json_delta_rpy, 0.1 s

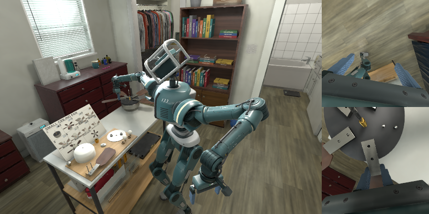R 196 -771 141, -1 0 -100, 16 99 0, 26. L 210 528 231, 1 -1 -100, 99 -16 1, 110. Base. Camera 559 822 906, -41 -77 -49, -87 49 -4

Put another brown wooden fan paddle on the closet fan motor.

{"right": {"position": {"x": -0.1, "y": -0.4, "z": -1.2}, "grip": 0.00}}
